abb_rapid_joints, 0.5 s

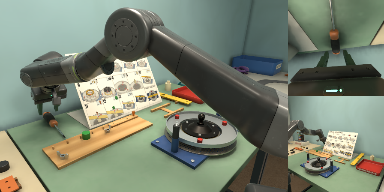R joints 11 74 29 -15 50 30, 872 -260 905, 41 -28 -87, 55 83 0, 48. Torso joints 464. Base. Camera 320 348 1239, 24 -91 -34, -96 -27 2
MoveAbsJ [10.6,73.6,29.3,-14.8,50.2,29.8], vmax, fine, tool0;
g_MoveTo 48.2;
Set_torso [464.4];
Set_base [0.0,0.0,0.0];

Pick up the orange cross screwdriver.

MoveAbsJ [10.5,76.1,30.1,-16.1,47.4,32.2], vmax, fine, tool0;
Set_base [0.1,-0.1,0.0];
